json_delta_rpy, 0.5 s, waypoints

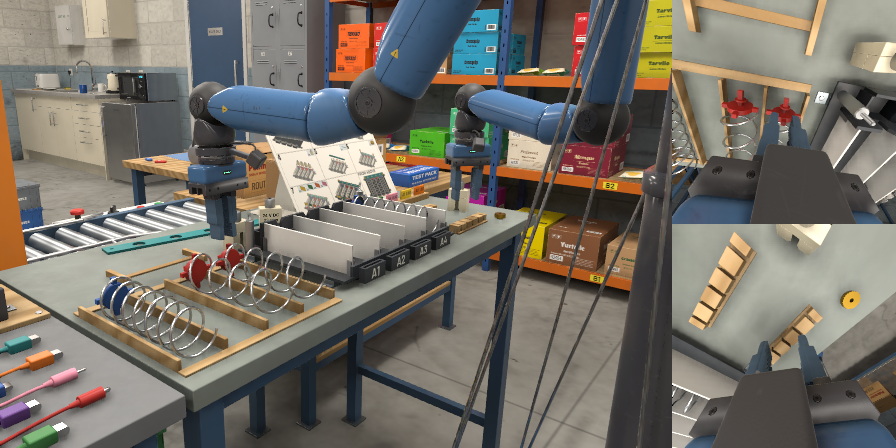R 381 -301 925, -1 0 -100, -62 -79 0, 40. L 550 301 933, -6 -1 -100, 0 -100 1, 17. Base. Camera -222 920 1219, 61 -74 -27, -77 -64 1

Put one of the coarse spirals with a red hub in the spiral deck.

{"right": {"position": {"x": 0.1, "y": 0.1, "z": 0.0}, "rotation": {"roll": 0.0, "pitch": 0.1, "yaw": 0.0}}, "left": {"position": {"x": -0.2, "y": -1.9, "z": -17.9}, "rotation": {"roll": 0.8, "pitch": -0.6, "yaw": 0.0}}, "base": {"forward": 0.0, "left": -0.1, "turn_left": 0.0}}
